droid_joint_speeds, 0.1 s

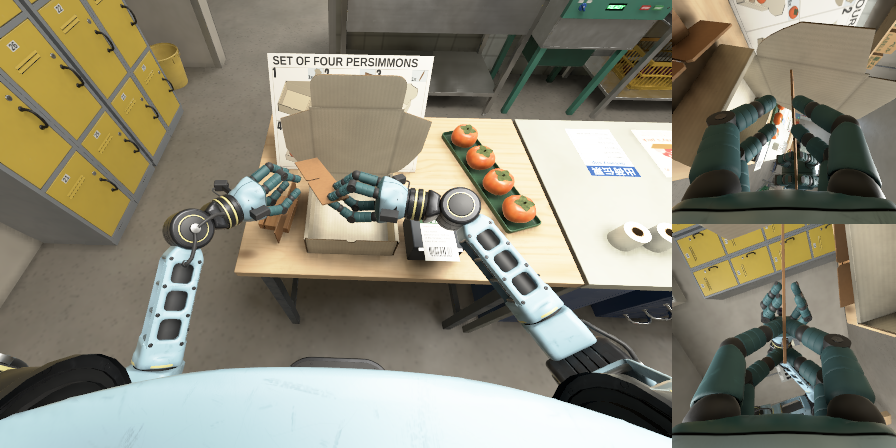R joints 10 30 -29 107 102 -47 127, 443 11 205, 21 97 -11, -30 -5 -95, 0, tips 19 -6 130, 19 7 131, -19 7 130, -19 -6 130. L joints -13 9 -1 123 -125 51 -39, 493 115 177, 72 -63 -30, 30 -11 95, 16, tips 19 16 131, 19 -16 131, -19 -16 131, -19 16 131. Torso joints 751. Base. Camera 119 2 635, 51 2 -86, 3 -100 0

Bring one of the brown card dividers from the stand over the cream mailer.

[0.16, 0.35, -0.16, 0.36, -0.60, 0.18, 0.55, 1.00, 0.000, 0.000, 0.000, 0.000, 0.000, 0.000, 0.000, 0.000, 0.000, 0.000, 0.000, 0.000, 0.11, 0.27, -0.13, 0.04, -0.29, 0.24, -0.10, 0.86, 0.000, 0.000, 0.000, 0.000, 0.000, 0.000, 0.000, 0.000, 0.000, 0.000, 0.000, 0.000, 0.001, 0.000, 0.000, 0.00]
